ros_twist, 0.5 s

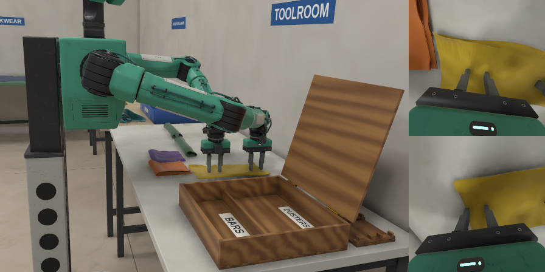R 691 -24 864, 1 0 -100, -100 2 -1, 34. L 510 -21 864, 0 0 -100, 100 -2 0, 34. Base. Camera 34 -1453 1378, 28 93 -24, 96 -28 4

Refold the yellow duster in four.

right_twist: {linear: {x: 0.002, y: -0.010, z: 0.000}, angular: {x: 0.00, y: 0.00, z: 0.02}}
right_gripper: {position: 0.034}
left_twist: {linear: {x: 0.002, y: -0.013, z: 0.001}, angular: {x: 0.00, y: -0.01, z: 0.02}}
left_gripper: {position: 0.034}
cmd_vel: {linear: {x: 0.000, y: 0.000}, angular: {z: 0.000}}
